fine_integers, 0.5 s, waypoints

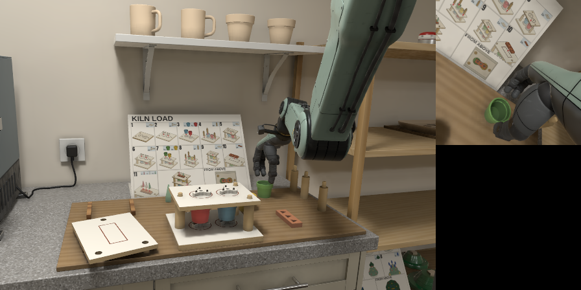R 266 -677 88, 0 1 -100, 49 -87 -1, 67, tips 19 13 148, 31 99 150, 8 99 150, -13 49 80. Base. Camera 176 491 426, 21 -96 -20, -97 -22 4
26610,-67680,8829,-30318,-7996,21,6673,1947,1313,14832,3114,9905,15005,779,9889,14992,-1349,4865,7997,0,0,0

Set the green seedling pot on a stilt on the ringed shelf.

26692,-67701,6258,-30402,-8015,96,6635,1949,1299,14830,3121,9921,15005,778,9908,14994,-1347,4866,8009,1,3,-4
